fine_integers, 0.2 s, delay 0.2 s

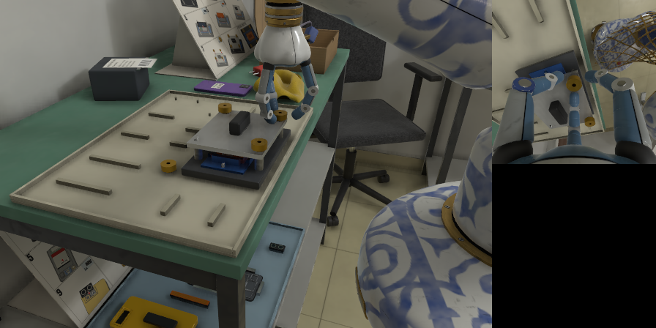R 323 -301 933, 0 0 -100, -45 89 0, 38, tips 0 -27 146, 24 14 146, -23 14 146. Base. Camera 326 355 1208, 8 -86 -51, -100 -9 -1
32338,-30141,93342,7233,-30517,28,3834,0,-2676,14640,2425,1375,14641,-2292,1403,14635,0,0,0

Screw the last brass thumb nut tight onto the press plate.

32346,-30141,93553,7238,-30517,30,3801,0,-2720,14616,2384,1346,14649,-2308,1329,14632,14,3,0
